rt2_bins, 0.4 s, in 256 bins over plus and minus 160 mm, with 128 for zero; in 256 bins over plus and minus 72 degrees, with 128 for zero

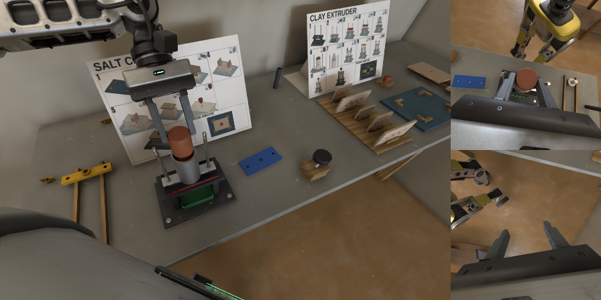R 300 -300 290, 0 0 -100, 92 -39 0, 70. L 319 198 238, -47 -44 -77, -69 73 0, 43. Base. Head 20 52. Camera 111 26 509, 58 21 -79, 34 -94 0

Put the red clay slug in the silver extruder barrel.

0 128 128 128 128 128 128 92 128 128 125 128 128 128 162 128 128 128 128 128
